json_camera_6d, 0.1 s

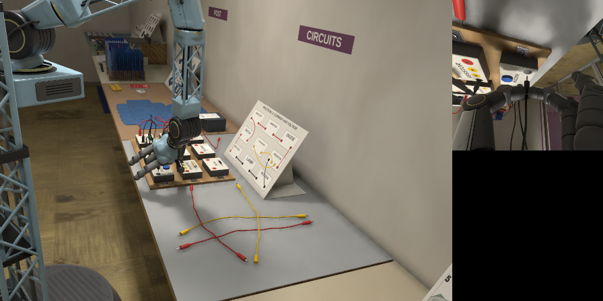R -257 53 1421, -45 47 76, -80 16 -57, 4, tips 0 -16 159, 30 94 176, 0 11 162, -30 95 176. Base. Camera 712, 8 -92 -39
{"arm": {"position": [-0.257, 0.053, 1.421], "rotation": [0.388, 0.870, -0.303, -0.805, 0.159, -0.572], "gripper": 0.004, "thumb": [0.000, -0.016, 0.159], "index": [0.030, 0.094, 0.176], "middle": [0.000, 0.011, 0.162], "ring": [-0.030, 0.095, 0.176]}, "base": [0.000, 0.000, 0.000]}

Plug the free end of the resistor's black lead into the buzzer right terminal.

{"arm": {"position": [-0.257, 0.058, 1.421], "rotation": [0.387, 0.867, -0.313, -0.804, 0.152, -0.575], "gripper": 0.000, "thumb": [0.000, -0.006, 0.153], "index": [0.030, 0.095, 0.176], "middle": [0.000, -0.004, 0.152], "ring": [-0.030, 0.095, 0.177]}, "base": [0.000, 0.000, 0.000]}
